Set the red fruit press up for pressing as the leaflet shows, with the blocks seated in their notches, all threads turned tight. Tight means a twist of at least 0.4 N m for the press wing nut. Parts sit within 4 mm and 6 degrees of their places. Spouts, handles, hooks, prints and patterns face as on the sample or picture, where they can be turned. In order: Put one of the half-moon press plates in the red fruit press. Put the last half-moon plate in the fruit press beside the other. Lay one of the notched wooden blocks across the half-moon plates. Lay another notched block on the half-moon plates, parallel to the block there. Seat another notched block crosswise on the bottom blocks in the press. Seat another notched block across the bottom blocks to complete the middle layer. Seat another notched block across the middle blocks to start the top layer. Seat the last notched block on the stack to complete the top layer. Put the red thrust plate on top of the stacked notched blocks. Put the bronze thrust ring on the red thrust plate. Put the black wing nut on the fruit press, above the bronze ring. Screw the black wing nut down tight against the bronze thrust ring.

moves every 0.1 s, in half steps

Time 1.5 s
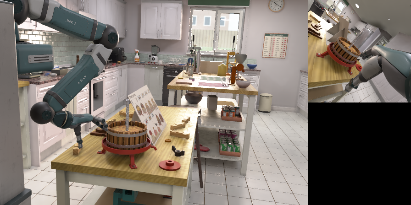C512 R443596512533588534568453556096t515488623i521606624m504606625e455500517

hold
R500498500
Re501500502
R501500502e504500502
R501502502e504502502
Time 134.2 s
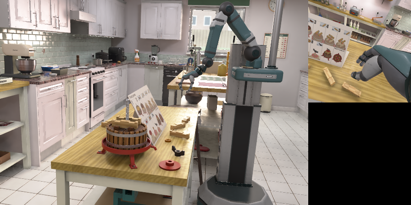C512 R556576709485592463407500537034t516523625i521572626m504571625e615445724

hold
hold
R502510502t500495500i500504500m500505501
R503520505
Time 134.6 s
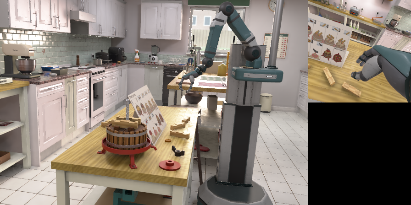C512 R556577709485592463407500537035t515522625i521572626m504572625e615445724

R507536508i500504500m500505500
R508550510500502500500
R511570515
R512582519502502498500
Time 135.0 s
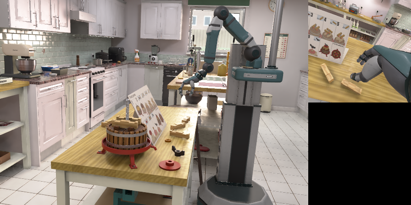C512 R558588711485592463408500538043t515518625i521576626m504577625e606453724

R514588521502502498500
R516586522502504500500
R515574517
R511560515500502500500
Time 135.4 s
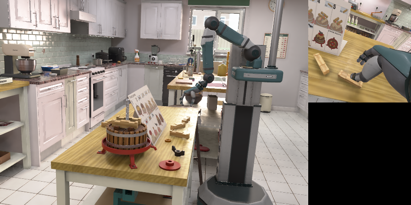C512 R561605715484592465408500540043t515518625i521576626m504577625e593470725

R508542510500502498500
R505528507
R501512504
R502504502
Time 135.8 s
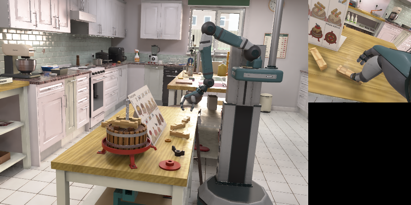C512 R562612717485593465409500541043t515518625i521576626m504577625e589477726

hold
hold
hold
R500512500
R500530502
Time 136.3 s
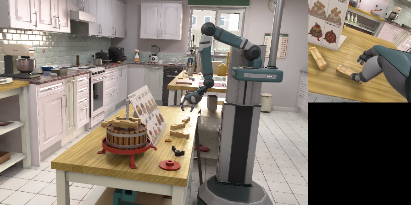C512 R562614717485593465409500541043t515518625i521576626m504577625e589478726

R498548502
R498558502500500502500
R500556500
R502544500
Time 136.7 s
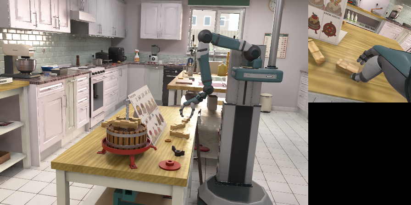C512 R562625717484592465409500541043t515518625i521576626m504577625e585489726

R502526500
R500514502
hold
hold
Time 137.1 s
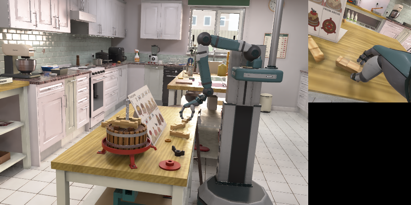C512 R562628717484592465409500541043t515518625i521576626m504577625e584494726

R500500500
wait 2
Rt500514500i500487500m500488500
hold
Ri500487500m500488500
Rt500500499
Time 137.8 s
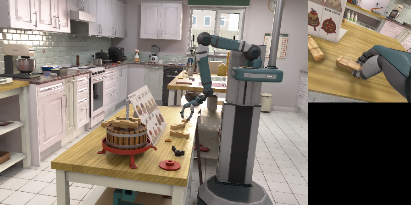C512 R562628717484592465409500541023t515528625i521566626m504567625e584494726

Rt500507498i500494498m500499499
Rt502523492i499486494m501495497
Rt504535485i499480491m501492496
Rt505535484i499478491m501490496
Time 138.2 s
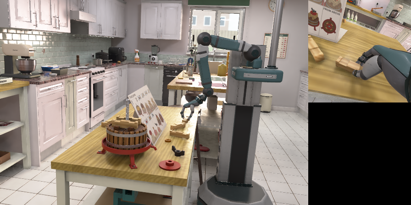C512 R562628717484592465409500541018t515530624i521563625m504564624e584494726

Rt505536484i499476490m500489496
Rt505535484
Rt505534485i497477491
Rt505530487i495481492m500490496
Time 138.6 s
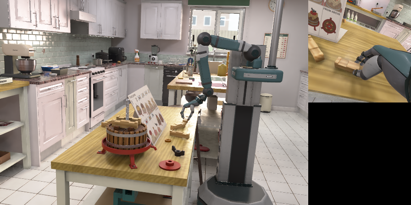C512 R562628717484592465409500541018t514530624i525562625m504565625e584494726

Rt505526490i495484494m500491497
Rt505523492i497486495m500492497
R500498500t505521493i498486495m500493497
R500494500t504519494i499487496m501494498
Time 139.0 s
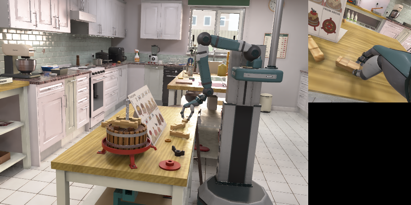C512 R562628717484592465409500541018t516530624i522563625m504564625e584494726

R502486500t503518494i499488496m501495498
R502474500t502519494i499487496
R499460496500498498500t502521493i499486495m500495498
R492448488500496498500t503524492i499484494m500494498
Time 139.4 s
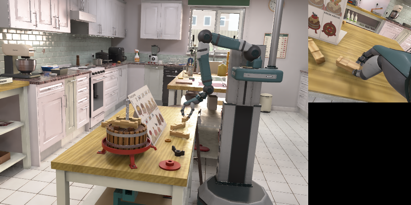C512 R562623717485593465409500541019t516530624i521563626m504564625e585488726

R483440476500494500500t503525491i499483494
R471436463500492500500m500493498
R462434449500488500500
R450436436500486500500
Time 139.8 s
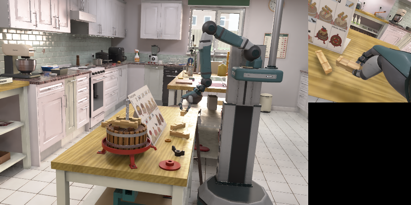C512 R556610710487593465406500535018t516530624i521563626m504564625e591474721

R443438429500484500500t503524491
R441440422500484500500t503523492i499484494m501494497
R439440420500486500500
R439440420500486500500t503522493i499485495
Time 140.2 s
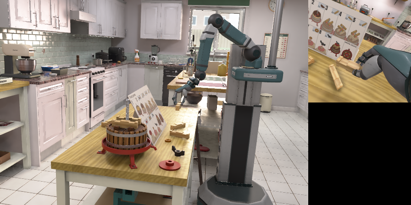C512 R544597694491593464403500524018t516530624i521563625m504564625e598464714

R441440422500488500500
R441440422500488502500t503524491i499484494m500494498
R439440420500488502500
R439440420500490500500
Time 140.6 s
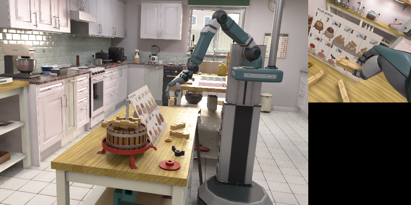C512 R531584678494593463401500515018t516530624i521563625m504564625e603459709

R439440422498490500500
R441440422498492502500
R441442422500492502500
R441442422500492500500
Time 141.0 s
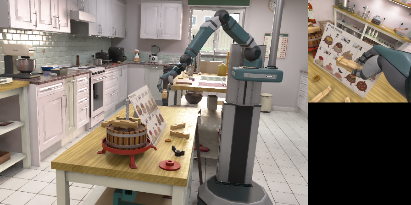C512 R518572661497593462400500508018t516531624i521564625m504564625e605460704

R441440422500492500500
R441440422500492502500
R440442424500492502500
R442444426500494502500
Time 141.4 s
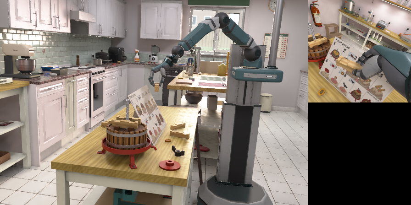C512 R505559645499593463400500502018t516531624i521564625m504564625e603465699

R448448434498496502500
R459456444498496502500
R468466457
R478478471500498500500
